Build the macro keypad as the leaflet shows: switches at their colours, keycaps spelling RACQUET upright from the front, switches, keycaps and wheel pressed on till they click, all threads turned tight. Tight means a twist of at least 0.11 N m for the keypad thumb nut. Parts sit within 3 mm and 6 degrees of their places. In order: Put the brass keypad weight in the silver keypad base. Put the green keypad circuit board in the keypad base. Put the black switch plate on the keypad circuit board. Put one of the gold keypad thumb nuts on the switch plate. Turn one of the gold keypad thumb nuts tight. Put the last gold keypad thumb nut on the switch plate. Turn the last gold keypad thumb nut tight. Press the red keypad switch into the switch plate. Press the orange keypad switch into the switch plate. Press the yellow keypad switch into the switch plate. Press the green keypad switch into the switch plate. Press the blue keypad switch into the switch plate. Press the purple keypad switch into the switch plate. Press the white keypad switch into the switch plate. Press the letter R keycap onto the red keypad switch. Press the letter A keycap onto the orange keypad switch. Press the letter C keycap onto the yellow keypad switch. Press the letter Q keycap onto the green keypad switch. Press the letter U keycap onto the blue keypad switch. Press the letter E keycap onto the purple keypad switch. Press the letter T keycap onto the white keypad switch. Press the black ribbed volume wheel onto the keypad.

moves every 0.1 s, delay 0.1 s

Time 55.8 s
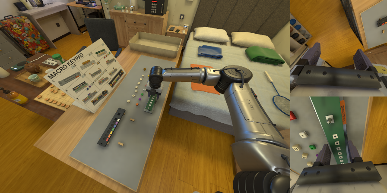C554 R515630345501600500593499464051e593573324 L388561221500600500587500550094e380543145 E470554

R483470487
R471481477e479490505
R463495471e469495507
R459502468e462500507
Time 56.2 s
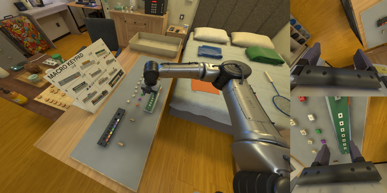C554 R504621336501600500593499464055e584569326 L388561221500600500587500550094e380543145 E470554

R459503468e461502506
R460502469e460501503
R460502469499500500500e458502502
R460502469e457502500
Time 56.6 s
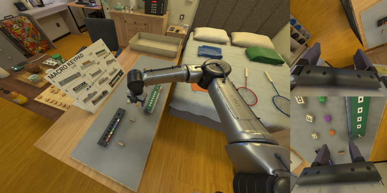C554 R486623322501600499593498464055e566570327 L388561221500600500587500550094e380543145 E470554

R460502468500500500500e456501498
R460503468e455501495
R460503469500500500500
R461503470
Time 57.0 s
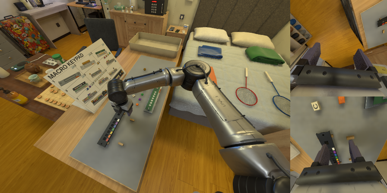C554 R468624308502600499593498463055e547571325 L388561221500600500587500550094e380543145 E470554

R463504471
R471509477500500500500
R480512484
R490509492
